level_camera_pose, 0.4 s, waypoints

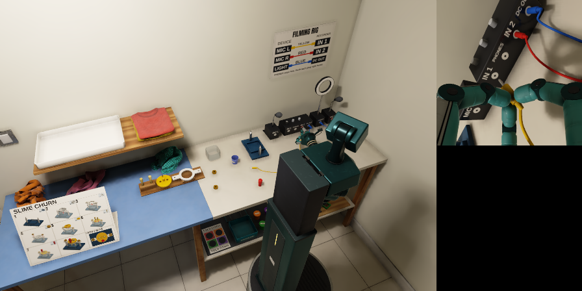R 512 1310 1504, -13 47 87, 15 88 -45, 8, tips 0 -7 134, 14 8 136, -12 7 136. Base. Camera 2196, -2 68 74, 100 2 0
R628828626487547587515588455008t500500500i500500500m500500500 B500500500

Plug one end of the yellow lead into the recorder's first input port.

R621836636476572565528569433000i496498497m504498497
